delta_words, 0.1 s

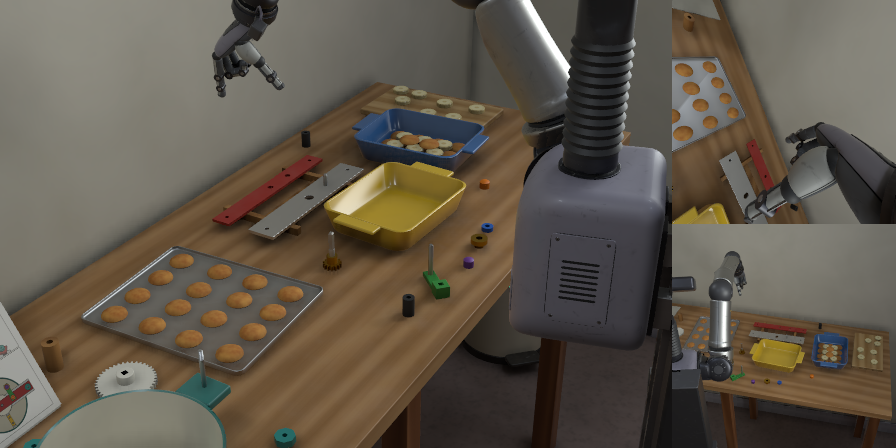R -147 530 1356, 28 95 10, -91 23 35, 61, tips 13 -11 103, 13 89 104, 5 37 63, -9 33 56. Base. Camera 822, -1 49 87, 100 3 0

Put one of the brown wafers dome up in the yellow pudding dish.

R left 45 up 44 near 43 tipnear 3 cw 1 tipleft 11 close 1t500500500i501500500m500500500r500500500
